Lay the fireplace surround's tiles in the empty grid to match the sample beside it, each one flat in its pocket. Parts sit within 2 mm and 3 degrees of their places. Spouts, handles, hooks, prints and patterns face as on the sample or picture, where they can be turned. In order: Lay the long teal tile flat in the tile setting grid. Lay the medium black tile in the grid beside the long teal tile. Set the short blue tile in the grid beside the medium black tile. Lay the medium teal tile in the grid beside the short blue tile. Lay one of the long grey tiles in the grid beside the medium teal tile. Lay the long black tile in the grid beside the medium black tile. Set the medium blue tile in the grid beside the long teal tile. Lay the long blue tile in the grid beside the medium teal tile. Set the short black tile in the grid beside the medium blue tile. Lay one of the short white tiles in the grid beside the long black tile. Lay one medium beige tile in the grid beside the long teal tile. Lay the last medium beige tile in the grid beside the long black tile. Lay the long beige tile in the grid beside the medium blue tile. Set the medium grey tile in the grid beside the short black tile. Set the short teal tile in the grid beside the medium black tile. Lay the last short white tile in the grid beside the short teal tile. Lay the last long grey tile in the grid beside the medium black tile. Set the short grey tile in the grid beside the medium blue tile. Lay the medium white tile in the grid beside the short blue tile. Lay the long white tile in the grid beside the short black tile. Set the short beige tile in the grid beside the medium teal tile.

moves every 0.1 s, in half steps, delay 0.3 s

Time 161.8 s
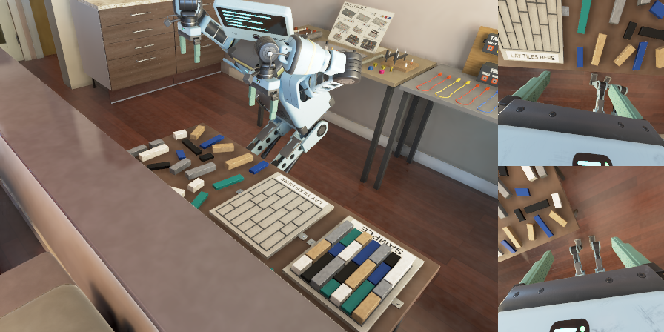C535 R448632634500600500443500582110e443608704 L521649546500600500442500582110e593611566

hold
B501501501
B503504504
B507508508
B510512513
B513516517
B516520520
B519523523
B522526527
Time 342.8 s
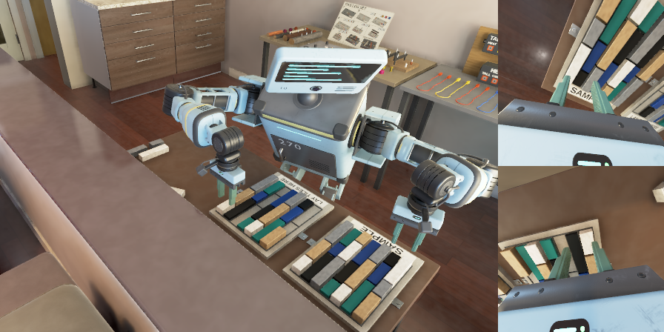C535 R491691481500600500431500572040e449639541 L612678423500600501413499550040e672650464

R421500572
R421500570
R419500570
R421500570e479512596
R419500572
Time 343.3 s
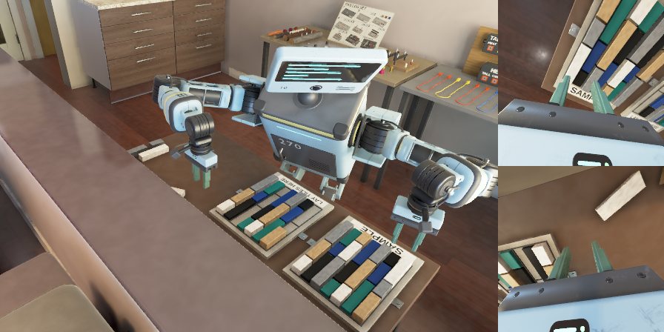C535 R469691501500600500431500572040e435641566 L612678423500600501413499550040e672649464

R419498572
R421500572
R419500572
R421500570
R421500572500502502500
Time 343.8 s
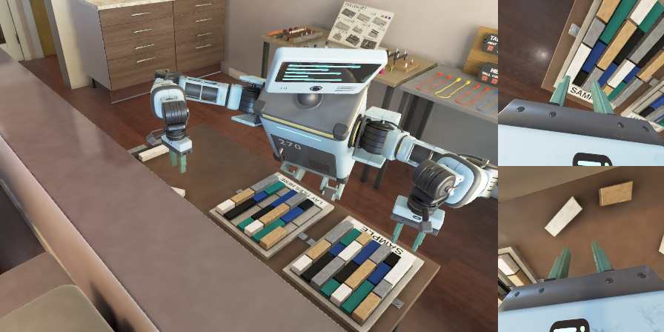C535 R448691520501600501431500572040e429646591 L612678423500600501413499550040e672650464

R421500572
R419500570
R419500572
R421500572
R421502570
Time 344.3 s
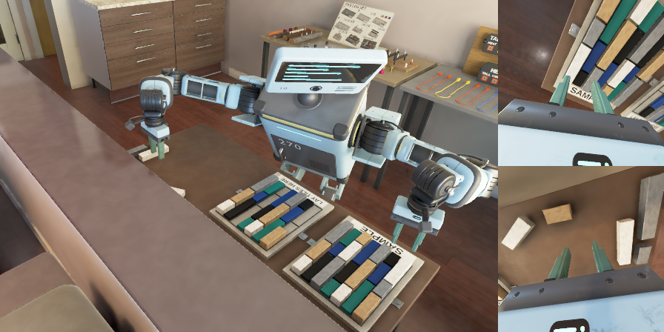C535 R426691540500600500431500573040e431652613 L612678423500600501413499550040e672650464

R425506568
R438512555
R455516541
R472518526502500502500
R487518511
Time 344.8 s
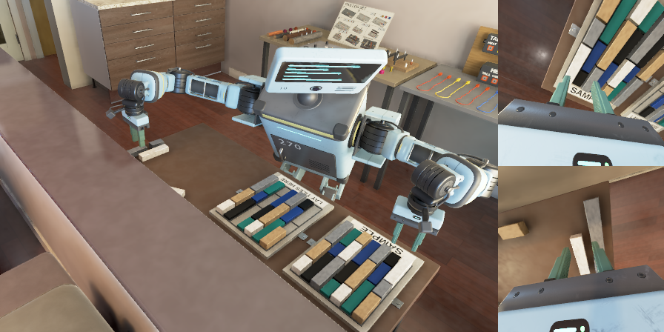C535 R405692559501600500431500573040e435656625 L612678423500600500413499550040e672650464

R496514502
R498510502
hold
R500502500
hold
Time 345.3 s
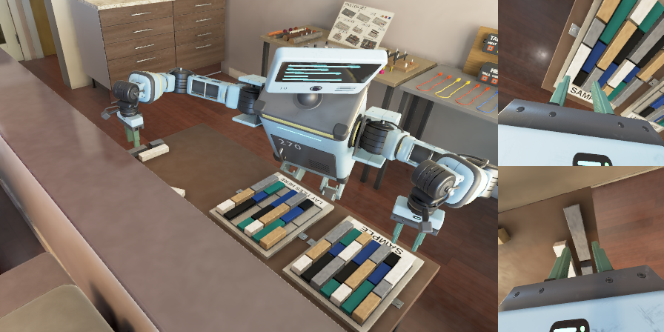C535 R400697563500600501431499573040e437657628 L612678423500600501413500549040e672650464

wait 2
R493510492500500500497
R489522485498498500500
R487532485
R489534487
R493528492
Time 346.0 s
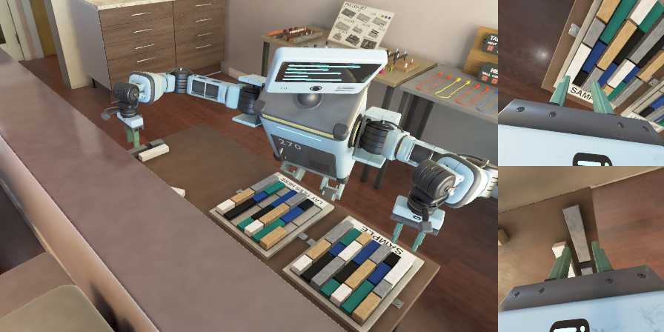C535 R399698563500600501431499573037e436657628 L612678423500600500413500550040e672650464

R498518496
R500508500500500500500
R500502500
R500500500500500500484
hold
